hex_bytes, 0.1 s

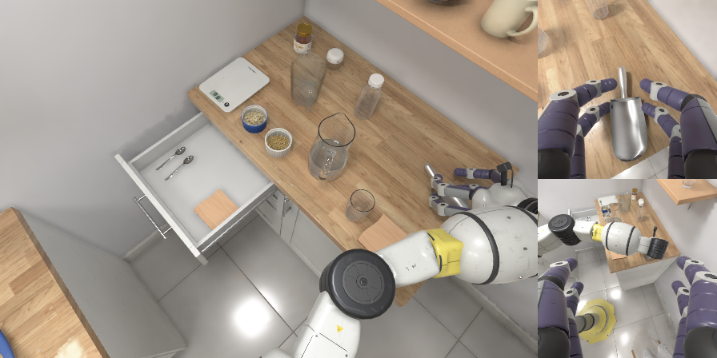R 590 463 -64, -34 67 66, 89 0 46, 202, tips 29 -117 235, 29 116 235, -29 116 235, -29 -116 235. L 549 880 393, -22 73 64, 95 2 30, 45, tips 29 37 232, 29 -33 231, -29 -46 234, -29 46 234. Camera 1842, 0 91 42, 100 0 0

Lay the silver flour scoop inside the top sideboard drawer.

800800800800800800000800800800800800800800800800800800800800800800800800800CE5800800800800800800800800800800800800
